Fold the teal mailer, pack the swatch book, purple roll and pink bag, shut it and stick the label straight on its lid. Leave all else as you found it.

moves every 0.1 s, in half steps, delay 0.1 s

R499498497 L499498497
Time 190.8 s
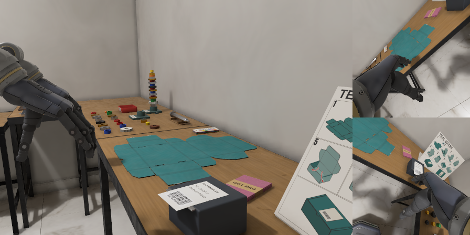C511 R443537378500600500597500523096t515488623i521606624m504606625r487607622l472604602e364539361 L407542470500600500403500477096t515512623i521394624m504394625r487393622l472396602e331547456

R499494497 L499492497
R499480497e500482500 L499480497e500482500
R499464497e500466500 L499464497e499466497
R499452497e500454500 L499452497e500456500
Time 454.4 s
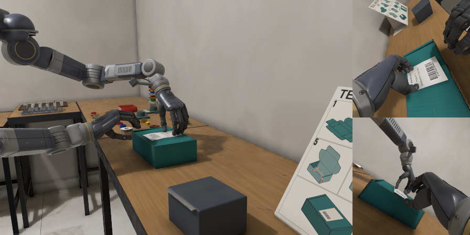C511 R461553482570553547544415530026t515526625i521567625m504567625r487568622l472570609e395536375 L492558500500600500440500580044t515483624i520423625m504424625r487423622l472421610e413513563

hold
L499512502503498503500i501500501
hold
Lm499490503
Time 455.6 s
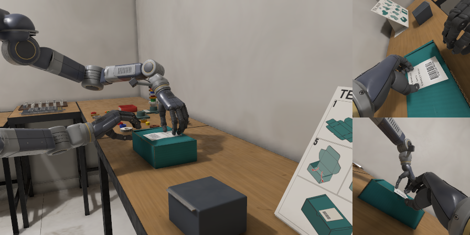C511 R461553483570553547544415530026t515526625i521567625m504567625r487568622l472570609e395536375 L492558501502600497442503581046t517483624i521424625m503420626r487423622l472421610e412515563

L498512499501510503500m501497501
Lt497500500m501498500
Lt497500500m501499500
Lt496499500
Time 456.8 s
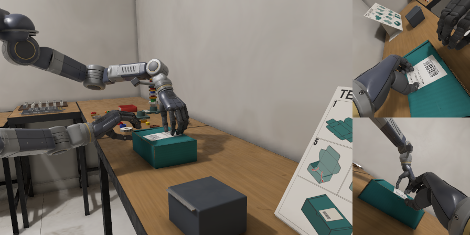C511 R461553483570553547544415530026t515526625i521567625m504567625r487568622l472570609e395536375 L492558501500600499452501588039t517479624i521427625m504422624r487423622l472421610e414514561

Li500498500
Lt498501501
Lt498502501i500499500
Li500499500
R504490484t500492500i500508500m500508500r500508500l500508500 L494502500500498500500
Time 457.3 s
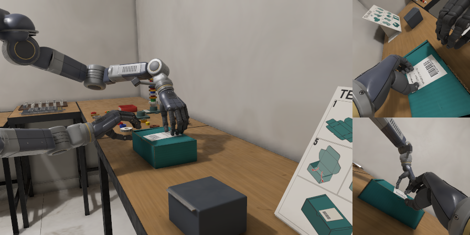C511 R461553482570553547544415530026t515526625i521567625m504567625r487568622l472570609e395536375 L492558500500600499454501589040t517480624i521425625m504424625r487423622l472421610e415514561

R511472459t500484500i500517500m500517500r501511500l500516500 L486486497502496501500e496488511
R518456436t500477500i500523500m500523500r501517500l500517499 L476480491502488501500t499503500i500499500
R520444420t500475500i500525500m500519501r500524500l500521495e484454434 L462486481502476501500t500502500m500500501
R521440412t500482499i500515500m500518499r500519499l500516495e479446430 L461500479502476501500
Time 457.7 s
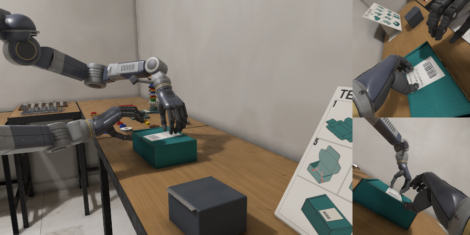C511 R464548475570553547544415530058t515511625i521584626m504584626r488580622l472585609e393532368 L490556500499600500450499587042t515481624i521424625m504424625r487423622l472421610e413512563

R521440412i500508500r500513499e474446434 L474510484502484501500t500501500
R522446421m500506499e474452445 L488518493
R518458436i500501500e477464459 L496520499
R511472459t500499500e483480477 L497516501
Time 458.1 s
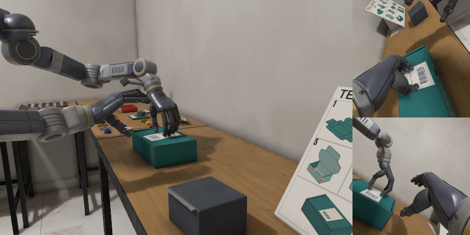C511 R469536456570553547544415530093t515493624i521601626m504601625r488601622l472600605e388521354 L484558496499600501439498579044t515483624i521424625m504424625r487423622l472421610e410513565

R505488482e493492491 Lm500498501
R501498498e498500499 L495504502
Re500502500 L490486498
Ri500502499 L478478490m501498501
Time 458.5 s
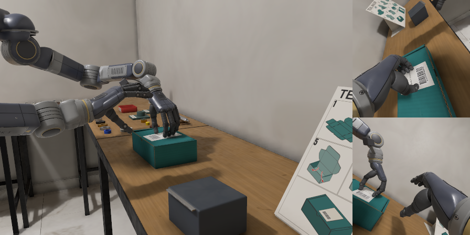C511 R471532451570553547544415530093t515492624i521599626m504601625r488601622l472600605e386518351 L484558496500600501439500579044t515483624i521424625m504424624r487423622l472421610e410514565

L460484481m501500500
L458500480
L473512486m500501500
L489518494
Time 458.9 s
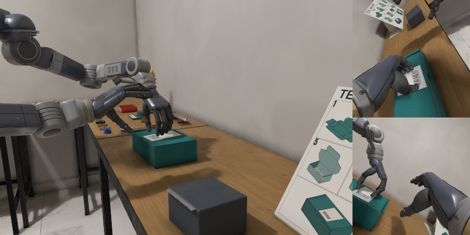C511 R471532451570553547544415530092t515492624i521597627m504601625r488601622l472600605e386518351 L479556493499600501439498580045t515483624i521423625m505423625r487423622l472421610e408514567

L496522499500500500500
L499516502
L497514503
Lm499498501
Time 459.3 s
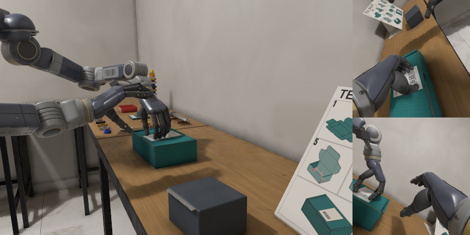C511 R471532451570553547544415530092t515492624i521597627m504601625r488601622l472600605e386518351 L477558492500600501439499579044t515483624i521424625m505425624r487423622l472421610e407516567

R500500500
Li500499501
hold
Lm499497502
hold
L499508504t500504500i500495500m499492501r500496500l500495500
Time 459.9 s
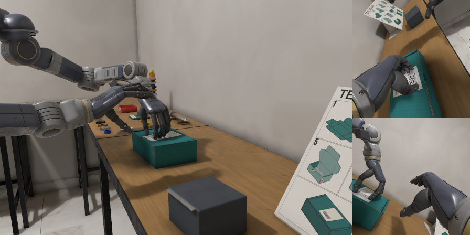C511 R471532451570553547544415530092t515492624i521597627m504601625r488601622l472600605e386518351 L477558492500600500439500579044t515483624i521424625m504424625r487423622l472421610e407516567

L499486504t500513500i500484500m499482501r500488500l500490500e510482502
L499458504t500520500i500473498m500477501r500482500l500484497e512468507
L493432512t500519500i500481499m501478499r500484500l500486495e508462512
L483422528t500512500i500493500m501490499r500489500l500490496e495464519
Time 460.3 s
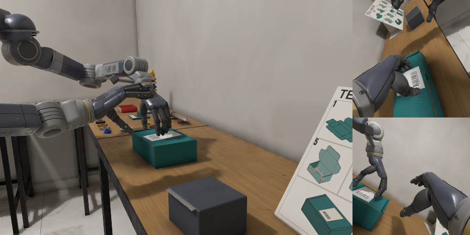C511 R471532451570553547544415530092t515492624i521597627m504601625r488601622l472600605e386518351 L477553493499600501439498579081t515499625i521402625m503404626r487407622l472407608e408513568

L470430557i500499501m500498500r500493500l500494497e468472535
L460442583m500502500e442482544
L456450594e432486545
L457454591i500501500
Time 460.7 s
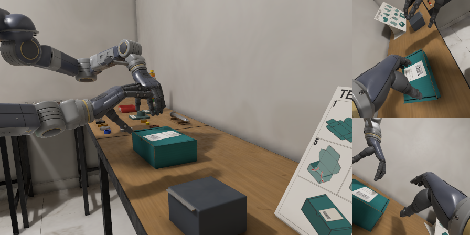C511 R471532451570553547544415530092t515492624i521597627m504601625r488601622l472600605e386518351 L470538507499600501439499579094t515507624i521398625m504399625r487398622l473401605e400507575

L463462574
L473470554
L485484528
hold
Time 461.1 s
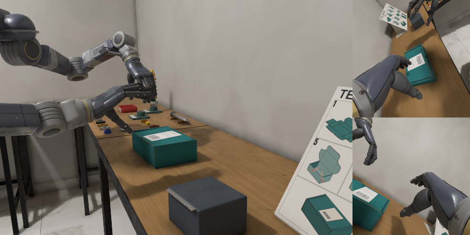C511 R471532451570553547544415530092t515492624i521597627m504601625r488601622l472600605e386518351 L463531521499600501439499579093t515507625i521399625m504399625r487398622l473401605e388505581

hold
hold
hold
L498498499
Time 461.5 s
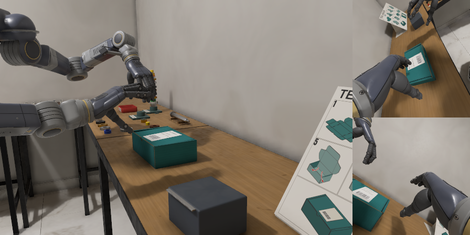C511 R471532451570553547544415530092t515492624i521597627m504601625r488601622l472600605e386518351 L463531522499600501439498579093t515507625i521399625m504399625r487398622l473401605e387505581

hold
hold
hold
hold
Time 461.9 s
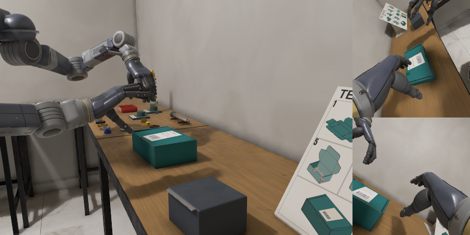C511 R471532451570553547544415530092t515492624i521597627m504601625r488601622l472600605e386518351 L463531522499600501439498579093t515507625i521399625m504399625r487398622l473401605e387505581

hold
hold
hold
hold
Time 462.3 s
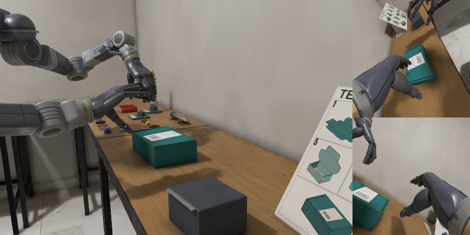C511 R471532451570553547544415530092t515492624i521597627m504601625r488601622l472600605e386518351 L463531522499600501439498579093t515507625i521399625m504399625r487398622l473401605e387505581

done
